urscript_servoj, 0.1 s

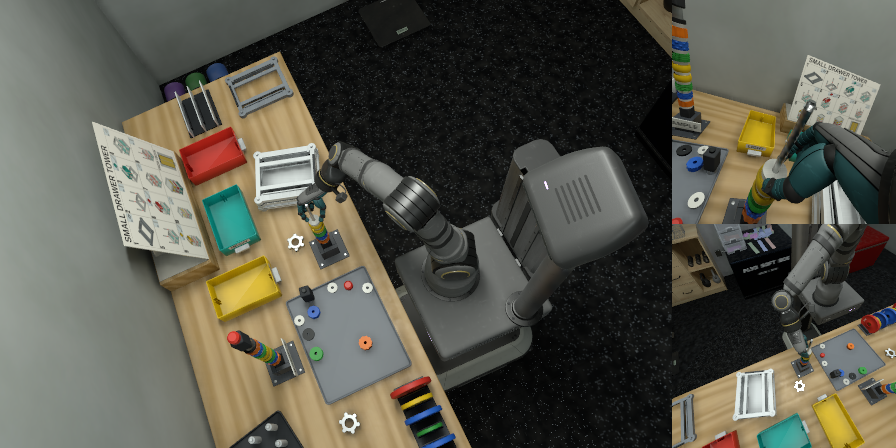R joints 21 15 -49 120 68 58 -80, 328 -273 988, 18 37 -91, 92 -40 2, 16, tips 14 18 105, 13 56 105, 5 37 56. Torso joints 556. Base. Camera 290 330 2268, -1 -40 -92, -91 38 -16
servoj([0.3720, 0.2601, -0.8522, 2.1000, 1.1951, 1.0201, -1.3968])
rq_move(206)
set_thumb([0.014, 0.018, 0.105])
set_index([0.013, 0.056, 0.105])
set_middle([0.005, 0.037, 0.056])
set_torso([0.556])
set_base([0.000, 0.000, 0.0000])

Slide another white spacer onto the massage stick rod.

servoj([0.3721, 0.2607, -0.8517, 2.1007, 1.1966, 1.0187, -1.3976])
rq_move(254)
set_thumb([0.014, 0.023, 0.104])
set_index([0.013, 0.051, 0.104])
set_base([0.000, 0.000, 0.0001])
